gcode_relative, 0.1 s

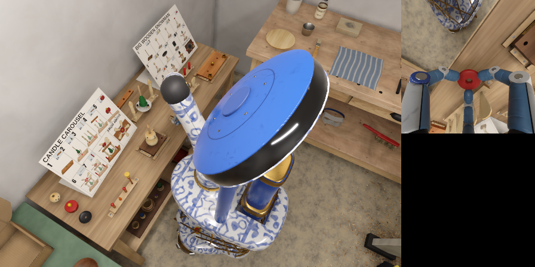R 329 -211 73, 1 -1 -100, 99 12 1, 38, tips 0 -26 134, 24 14 133, -23 14 133. Base. Camera -130 453 1281, 25 -45 -86, -88 -48 0

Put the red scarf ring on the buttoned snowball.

G91 G1 X4.5 Y21.2 Z16.8 A0.0 B-0.2 C2.3 S22.6
